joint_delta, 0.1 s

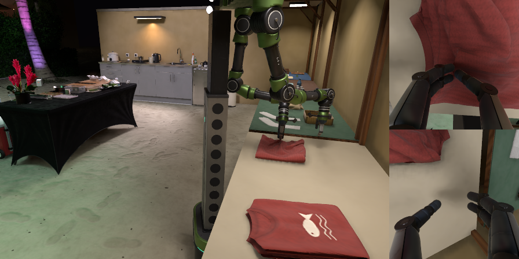R joints -23 17 72 -12 -100 -49, 543 -8 914, 14 38 -91, 31 86 40, 49, tips 0 -34 145, 12 33 147, -12 33 147. L joints -28 -13 97 40 -80 92, 314 20 864, 0 0 -100, -33 -94 0, 0, tips 0 9 145, 12 -8 146, -12 -8 146. Torso joints 793. Base. Camera -311 -1538 1448, 4 95 -32, 100 -4 1

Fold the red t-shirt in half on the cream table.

R500500500500500500501t500500500i500500500m500500500 L496500497500505501512t500509501i500491501m500491501 B500500500
